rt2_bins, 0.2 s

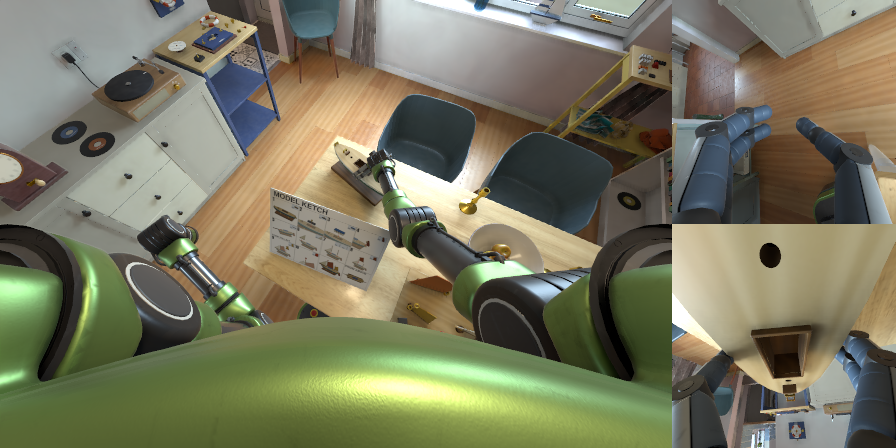R 761 -138 870, 33 33 -89, -69 72 1, 103, tips 0 -60 146, 12 59 147, -12 61 147. L 319 552 1005, -9 69 -72, 63 -52 -58, 27, tips 0 22 146, 12 -21 147, -12 -21 147. Base. Head 0 66. Camera 95 0 1731, 41 0 -91, 0 -100 0

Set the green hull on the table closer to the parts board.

0 128 128 137 128 128 128 77 128 128 128 128 128 128 128 128 128 128 128 128 128 128 128 200 128 128 128 128 128 128 128 128 128 128 128 128 128 128
